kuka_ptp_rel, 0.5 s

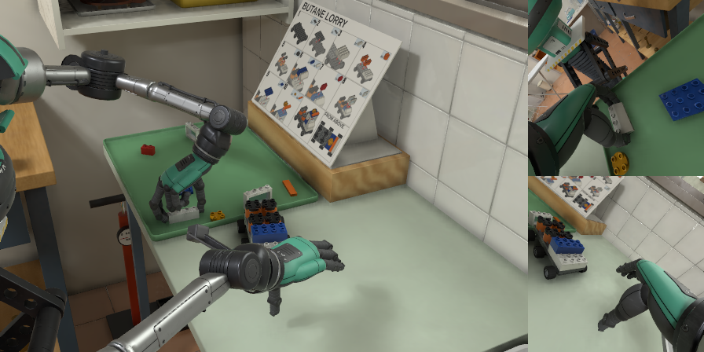R joints 65 55 -73 106 -127 28 -153, 567 -95 65, 26 29 -92, 77 52 38, 96, tips 15 -12 123, 21 106 124, 4 106 125, -13 107 122, -28 104 102. L joints 72 51 -77 96 106 -106 -120, 383 213 22, 1 0 -100, 98 22 1, 62, tips 15 -5 125, 23 -82 126, 6 -82 126, -10 -40 66, -22 -39 60. Torso joints 266. Base. Camera 391 -802 674, 14 86 -49, 99 -16 1

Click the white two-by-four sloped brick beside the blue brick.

L: PTP_REL {A1 1.04, A2 0.21, A3 2.70, A4 -0.54, A5 3.92, A6 1.04, A7 7.77}
L: GRIP(42.9)
L: SET_thumb({thumb_x 2.3, thumb_y -37.0, thumb_z -6.0})
L: SET_index({index_x -0.8, index_y 12.8, index_z -1.9})
L: SET_middle({middle_x -0.2, middle_y 18.5, middle_z -4.2})
L: SET_ring({ring_x 0.0, ring_y 0.0, ring_z -3.6})
L: SET_little({little_x 0.7, little_y 0.0, little_z -3.2})
